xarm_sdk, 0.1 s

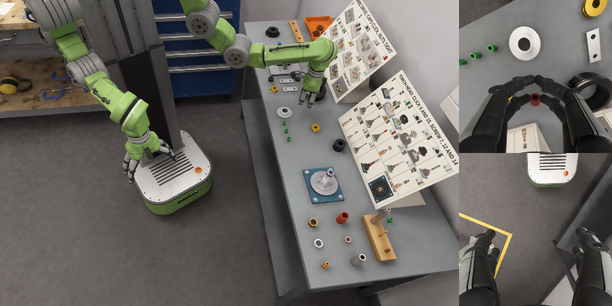R 430 -160 974, 0 0 -100, 0 100 0, 126, tips 18 -74 147, 18 74 147, -18 74 147, -18 -74 147. L 430 528 873, -1 -1 -100, -65 76 0, 0, tips 19 5 146, 18 -8 146, -18 -15 146, -18 15 146. Base. Camera 950 -231 1761, -45 32 -83, 56 83 2
right.set_servo_cartesian([430.2, -159.6, 974.1, 179.8, -0.2, -179.9])
right.set_gripper_position(850)
right.move_thumb(18.4, -73.8, 146.7)
right.move_index(18.4, 73.7, 146.7)
right.move_middle(-18.4, 73.7, 146.7)
right.move_ring(-18.4, -73.7, 146.7)
left.set_servo_cartesian([429.8, 527.9, 872.7, -180.0, -0.5, -139.4])
left.set_gripper_position(0)
left.move_thumb(18.6, 4.6, 146.3)
left.move_index(18.4, -8.3, 146.0)
left.move_middle(-18.4, -15.2, 146.2)
left.move_ring(-18.4, 15.1, 146.3)
base.move(0.0, 0.0, 0.0)

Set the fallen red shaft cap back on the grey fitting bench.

right.set_servo_cartesian([430.1, -159.7, 974.1, 179.8, -0.2, -179.9])
right.move_index(18.4, 73.6, 146.7)
right.move_middle(-18.4, 73.6, 146.7)
right.move_ring(-18.4, -73.6, 146.7)
left.set_servo_cartesian([430.2, 527.6, 847.1, -179.9, 0.1, -141.9])
left.move_thumb(18.6, 2.6, 145.3)
left.move_index(18.4, -5.1, 145.2)
left.move_middle(-18.4, -10.3, 144.6)
left.move_ring(-18.4, 10.2, 144.7)
base.move(-0.1, -0.1, 0.0)
